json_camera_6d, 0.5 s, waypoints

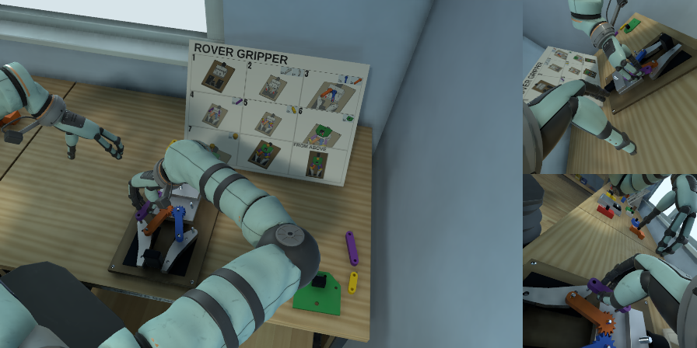R -256 72 854, -18 75 64, -88 -42 24, 11, tips 13 27 104, 18 50 105, 3 50 105. L -360 -41 845, -4 62 78, -100 4 -7, 81, tips 13 10 103, 18 -89 104, 3 -90 105. Base. Camera 785, 4 -63 -78
{"right": {"position": [-0.256, 0.072, 0.854], "rotation": [-0.449, 0.518, -0.728, -0.876, -0.416, 0.245], "gripper": 0.011, "thumb": [0.013, 0.027, 0.104], "index": [0.018, 0.050, 0.105], "middle": [0.003, 0.050, 0.105]}, "left": {"position": [-0.360, -0.041, 0.845], "rotation": [0.075, 0.781, -0.621, -0.997, 0.037, -0.074], "gripper": 0.081, "thumb": [0.013, 0.010, 0.103], "index": [0.018, -0.089, 0.104], "middle": [0.003, -0.090, 0.105]}, "base": [0.000, 0.000, 0.000]}

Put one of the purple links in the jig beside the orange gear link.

{"right": {"position": [-0.257, 0.083, 0.868], "rotation": [-0.449, 0.518, -0.728, -0.876, -0.415, 0.245], "gripper": 0.000, "thumb": [0.013, 0.042, 0.099], "index": [0.017, 0.041, 0.102], "middle": [0.004, 0.043, 0.102]}, "left": {"position": [-0.360, -0.041, 0.845], "rotation": [0.075, 0.781, -0.620, -0.997, 0.036, -0.075], "gripper": 0.081, "thumb": [0.013, 0.010, 0.103], "index": [0.018, -0.089, 0.104], "middle": [0.003, -0.089, 0.105]}, "base": [0.000, 0.000, 0.000]}
